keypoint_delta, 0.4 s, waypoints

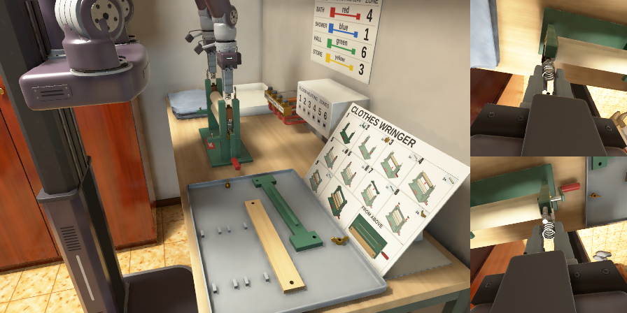R -35 305 1061, 0 100 -1, 22 -1 -97, 20. L -105 306 1352, 0 100 0, 24 0 -97, 20. Base. Camera 592, -2 47 88, 100 3 0

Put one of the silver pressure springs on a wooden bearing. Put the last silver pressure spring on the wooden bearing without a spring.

R500520499501501497499501508 L501525501498500505501500494 B500500500
